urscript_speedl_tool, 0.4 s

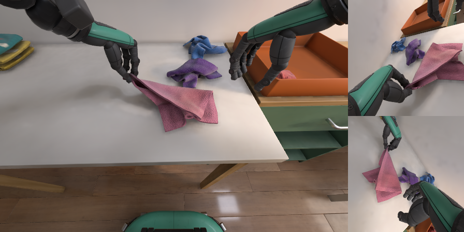R 162 171 229, 4 100 -6, -58 8 81, 39, tips 15 20 125, 21 74 126, 4 74 125, -13 74 121, -28 77 110. L -118 207 289, 1 100 0, -61 1 -79, 0, tips 17 -38 125, 21 -53 126, 8 -52 127, -13 -48 122, -27 -49 109. Base. Head 0 32. Camera 1088, 0 80 60, 100 0 0

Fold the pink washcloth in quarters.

speedl(in_tool([0.080, 0.086, -0.007, -0.04, 0.00, 0.02]), a=5) # right
rq_move(150) # right
set_thumb([0.000, 0.000, 0.000]) # right
set_index([0.000, 0.000, 0.000]) # right
set_middle([0.000, 0.000, 0.000]) # right
set_ring([0.000, 0.000, 0.000]) # right
set_little([0.000, 0.000, 0.000]) # right
speedl(in_tool([-0.139, 0.040, 0.009, 0.01, 0.00, -0.09]), a=5) # left
rq_move(255) # left
set_thumb([0.000, 0.000, 0.000]) # left
set_index([0.000, 0.000, 0.000]) # left
set_middle([0.000, 0.000, 0.000]) # left
set_ring([0.000, 0.000, 0.000]) # left
set_little([0.000, 0.000, 0.000]) # left
set_base([0.000, 0.000, 0.000])
set_head([0.00, 0.00])
